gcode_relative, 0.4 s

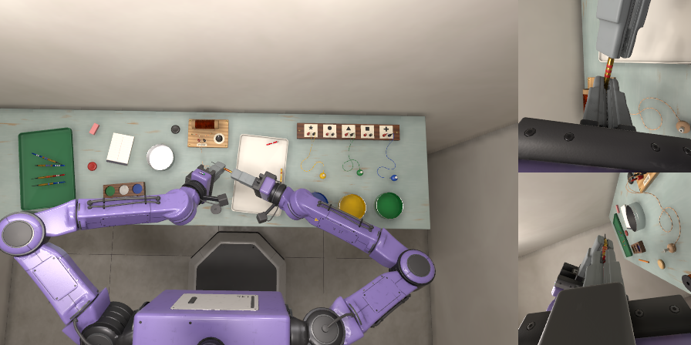R 460 -28 158, 42 89 -17, -19 -10 -98, 5. L 481 24 152, 59 -41 -70, -69 19 -70, 6. Base. Camera 341 -89 1169, 13 -1 -99, 2 -100 1

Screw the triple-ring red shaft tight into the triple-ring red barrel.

T1 G91 G1 X-0.2 Y0.1 Z0.3 A22.8 B46.5 C0.4 S0.0
T2 G91 G1 X0.0 Y0.0 Z0.0 A0.0 B0.0 C0.0 S0.0
